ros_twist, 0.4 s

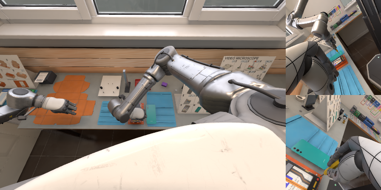R 348 -70 129, 0 -4 -100, -32 -95 4, 4, tips 17 42 133, 25 62 135, 7 63 135, -11 36 73. L 452 302 240, -9 -29 -95, 30 91 -30, 0, tips 23 -48 87, 19 -50 134, 6 -47 80, -11 -44 71. Base. Head -18 60. Camera 119 -17 835, 47 -16 -87, -31 -95 0

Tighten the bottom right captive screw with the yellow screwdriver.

right_twist: {linear: {x: -0.005, y: 0.000, z: -0.005}, angular: {x: 0.01, y: 0.00, z: 0.14}}
right_gripper: {position: 0.000}
right_thumb: {thumb_x: 0.000, thumb_y: 0.000, thumb_z: 0.000}
right_index: {index_x: 0.000, index_y: 0.000, index_z: 0.000}
right_middle: {middle_x: 0.000, middle_y: 0.000, middle_z: 0.000}
right_ring: {ring_x: 0.000, ring_y: 0.000, ring_z: 0.000}
left_twist: {linear: {x: 0.000, y: -0.001, z: 0.000}, angular: {x: 0.00, y: 0.00, z: 0.00}}
left_gripper: {position: 0.000}
left_thumb: {thumb_x: 0.000, thumb_y: 0.000, thumb_z: 0.000}
left_index: {index_x: 0.000, index_y: 0.000, index_z: 0.000}
left_middle: {middle_x: 0.000, middle_y: 0.000, middle_z: 0.000}
left_ring: {ring_x: 0.000, ring_y: 0.000, ring_z: 0.000}
cmd_vel: {linear: {x: 0.000, y: 0.000}, angular: {z: 0.000}}
head: {pan: 0.00, tilt: 0.00}
